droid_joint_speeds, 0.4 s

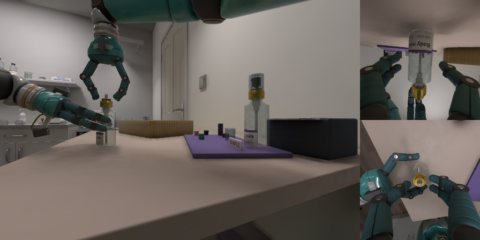R joints 143 34 -88 50 -68 100 -29, 616 -28 992, 1 0 -100, -24 -97 0, 37, tips 0 -27 145, 12 26 147, -12 27 146. L joints 110 54 -76 71 -23 55 11, 617 -22 914, -8 -92 -37, 100 -8 0, 80, tips 0 49 145, 12 -48 147, -12 -48 147. Torso joints 329. Base. Head -25 0. Camera 170 -38 922, 90 -43 0, -43 -90 0

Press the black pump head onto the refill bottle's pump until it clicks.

[0.03, 0.25, 0.06, 0.02, -0.05, 0.16, -0.67, 0.71, 0.000, 0.000, 0.000, 0.000, 0.000, 0.000, 0.000, 0.000, 0.000, 0.00, 0.00, 0.00, -0.01, 0.00, 0.00, 0.00, 0.37, 0.000, 0.000, 0.000, 0.000, 0.000, 0.000, 0.000, 0.000, 0.000, 0.000, 0.000, 0.000, 0.000, 0.00, 0.00]
